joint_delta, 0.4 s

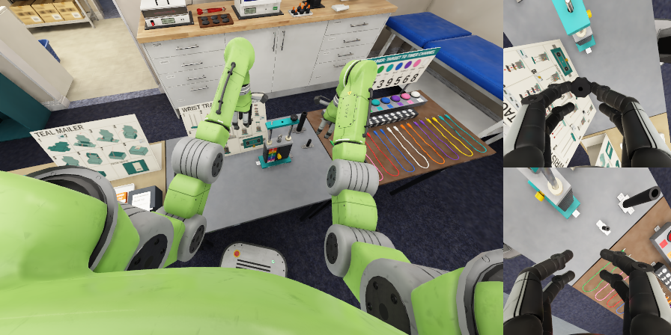R joints 0 28 51 37 126 140 145, 655 -198 264, 12 0 -99, 94 -32 11, 40, tips 19 -28 147, 18 28 147, -18 28 147, -18 -28 146. L joints -6 17 85 12 60 -147 67, 585 143 305, 2 0 -100, -100 -2 -2, 22, tips 18 9 147, 18 -28 148, -18 -28 147, -18 28 147. Torso joints 733. Base. Camera 101 13 803, 49 10 -87, 19 -98 0

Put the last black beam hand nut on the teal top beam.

R500499503499499502498499t500499499i500500500m500501500r500500500 L430663378475551439509485t500484492i500526492m500500500r500500500 B500500500
